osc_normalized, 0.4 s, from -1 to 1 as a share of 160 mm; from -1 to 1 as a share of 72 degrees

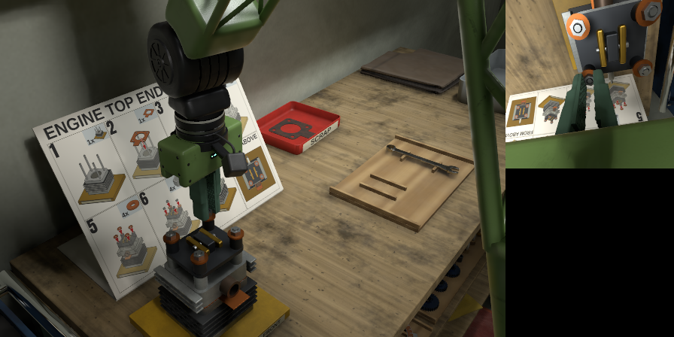R 606 95 171, 0 0 -100, -40 92 0, 12. Base. Camera 66 285 614, 76 -37 -54, -44 -90 -1

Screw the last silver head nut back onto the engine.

[-0.003, -0.005, 0.000, 0.001, 0.000, -0.002, 0.48, 0.000, 0.000, 0.000]
